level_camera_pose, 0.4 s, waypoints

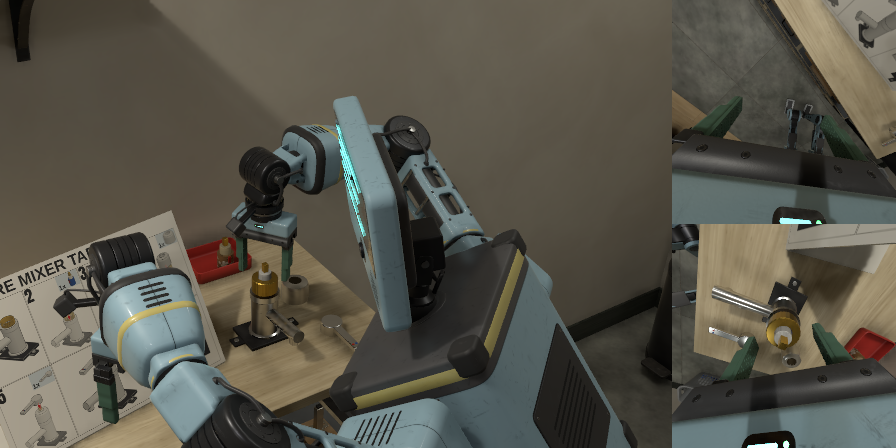R -92 1004 1484, 0 100 0, -94 0 34, 76. L -246 900 1022, 0 100 0, 33 0 94, 110. Base. Camera 1157, 2 52 85, 100 -4 0
R477751621500600500406500534076 L438725506500600500533500594110 B500500500

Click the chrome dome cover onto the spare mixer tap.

R480744628501600500400501499076
